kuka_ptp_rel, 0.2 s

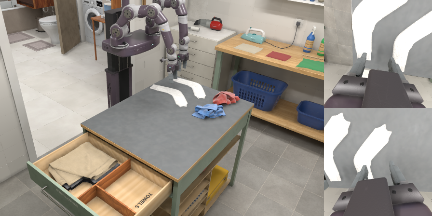R joints -20 33 36 88 -1 16 8, 448 -46 1003, 12 4 -99, 22 -98 -1, 63. L joints -2 22 47 100 1 11 3, 368 178 993, 0 0 -100, 3 -100 0, 65. Torso joints 880. Base. Camera 1505 -1593 1911, -51 68 -52, 79 62 4

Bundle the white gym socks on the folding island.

R: PTP_REL {A1 -2.34, A2 3.83, A3 -0.88, A4 -4.43, A5 -0.12, A6 -1.33, A7 -1.87}
L: PTP_REL {A1 1.30, A2 0.50, A3 1.86, A4 0.71, A5 -1.18, A6 -3.40, A7 0.70}
L: GRIP(60.8)
